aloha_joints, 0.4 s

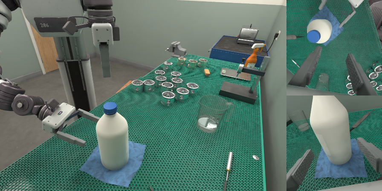R joints 41 15 -59 74 -23 0 -142, 604 132 889, 41 86 -31, 90 -43 1, 104. L joints 120 25 -122 84 -74 28 -124, 571 209 1093, 1 0 -100, -100 -1 -1, 56. Torso joints 771. Camera 1033 206 1294, -82 22 -54, 24 97 3
[2.097, 0.429, -2.129, 1.465, -1.299, 0.496, -2.164, 0.54, 0.712, 0.260, -1.037, 1.288, -0.408, -0.008, -2.483, 1.00, 0.771]

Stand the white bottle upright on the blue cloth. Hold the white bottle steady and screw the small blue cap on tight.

[2.097, 0.428, -2.130, 1.461, -1.302, 0.502, -2.167, 0.54, 0.692, 0.332, -1.022, 1.386, -0.422, -0.018, -2.455, 1.00, 0.771]
